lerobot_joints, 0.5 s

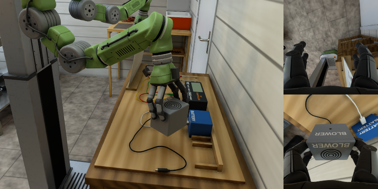R joints 12 -7 48 80 123 133 64, 527 -327 160, 22 -18 -96, 62 79 0, 90, tips 18 -52 147, 18 53 147, -18 53 147, -18 -52 147. L joints 57 -4 70 44 117 137 -127, 298 612 168, -14 14 -98, 95 -25 -17, 126, tips 18 74 147, 18 -74 147, -18 -74 147, -18 74 147. Torso joints 824. Base. Camera 515 -992 535, -10 89 -44, 99 13 3
{"right_j1.pos": 12.3, "right_j2.pos": -7.0, "right_j3.pos": 47.6, "right_j4.pos": 79.8, "right_j5.pos": 123.5, "right_j6.pos": 132.8, "right_j7.pos": 64.2, "right_grip.pos": 71, "right_thumb_x.pos": 18.2, "right_thumb_y.pos": -52.5, "right_thumb_z.pos": 147.1, "right_index_x.pos": 18.4, "right_index_y.pos": 53.2, "right_index_z.pos": 146.5, "right_middle_x.pos": -18.4, "right_middle_y.pos": 53.2, "right_middle_z.pos": 146.8, "right_ring_x.pos": -18.4, "right_ring_y.pos": -52.2, "right_ring_z.pos": 146.7, "left_j1.pos": 56.7, "left_j2.pos": -4.5, "left_j3.pos": 70.3, "left_j4.pos": 44.0, "left_j5.pos": 117.3, "left_j6.pos": 136.6, "left_j7.pos": -127.0, "left_grip.pos": 100, "left_thumb_x.pos": 18.4, "left_thumb_y.pos": 74.0, "left_thumb_z.pos": 146.6, "left_index_x.pos": 18.4, "left_index_y.pos": -74.1, "left_index_z.pos": 146.5, "left_middle_x.pos": -18.4, "left_middle_y.pos": -74.1, "left_middle_z.pos": 146.5, "left_ring_x.pos": -18.4, "left_ring_y.pos": 74.0, "left_ring_z.pos": 146.5, "t1.pos": 823.6, "forward.pos": 0.0, "left.pos": 0.0, "turn_left.pos": 0.0}

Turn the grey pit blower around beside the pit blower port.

{"right_j1.pos": 17.7, "right_j2.pos": 11.2, "right_j3.pos": 44.1, "right_j4.pos": 63.1, "right_j5.pos": 139.0, "right_j6.pos": 126.8, "right_j7.pos": 33.6, "right_grip.pos": 59, "right_thumb_x.pos": 18.2, "right_thumb_y.pos": -28.8, "right_thumb_z.pos": 145.9, "right_index_x.pos": 18.4, "right_index_y.pos": 12.7, "right_index_z.pos": 141.2, "right_middle_x.pos": -18.4, "right_middle_y.pos": 14.7, "right_middle_z.pos": 142.6, "right_ring_x.pos": -18.4, "right_ring_y.pos": -12.1, "right_ring_z.pos": 140.8, "left_j1.pos": 56.8, "left_j2.pos": -4.5, "left_j3.pos": 70.3, "left_j4.pos": 44.0, "left_j5.pos": 117.3, "left_j6.pos": 136.6, "left_j7.pos": -127.0, "left_grip.pos": 100, "left_thumb_x.pos": 18.4, "left_thumb_y.pos": 74.0, "left_thumb_z.pos": 146.6, "left_index_x.pos": 18.4, "left_index_y.pos": -74.1, "left_index_z.pos": 146.5, "left_middle_x.pos": -18.4, "left_middle_y.pos": -74.1, "left_middle_z.pos": 146.5, "left_ring_x.pos": -18.4, "left_ring_y.pos": 74.1, "left_ring_z.pos": 146.5, "t1.pos": 823.7, "forward.pos": 0.0, "left.pos": -0.1, "turn_left.pos": 0.0}
